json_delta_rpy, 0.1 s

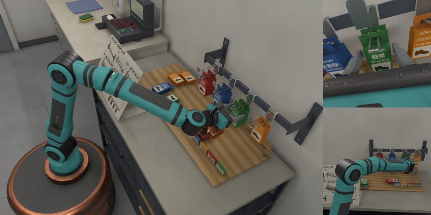R 615 -685 225, 95 -26 -15, -26 -96 0, 69. Base. Camera -208 -1056 1031, 51 51 -69, 72 -69 3

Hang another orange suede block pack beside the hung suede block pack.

{"arm": {"position": {"x": -2.8, "y": 0.4, "z": 0.1}}}
